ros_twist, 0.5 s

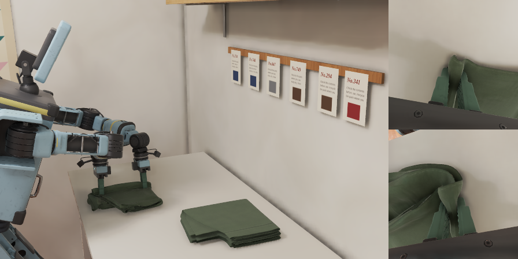R 342 113 800, -6 -18 -98, 0 98 -18, 14. L 539 110 799, 0 -18 -98, 0 -98 18, 14. Base. Camera 84 -1802 1589, 34 90 -26, 93 -36 -3

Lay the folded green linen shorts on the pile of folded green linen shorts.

right_twist: {linear: {x: 0.002, y: -0.006, z: 0.002}, angular: {x: 0.00, y: 0.01, z: 0.00}}
right_gripper: {position: 0.006}
left_twist: {linear: {x: 0.001, y: -0.005, z: 0.002}, angular: {x: 0.00, y: 0.00, z: 0.00}}
left_gripper: {position: 0.007}
cmd_vel: {linear: {x: 0.000, y: 0.000}, angular: {z: 0.000}}
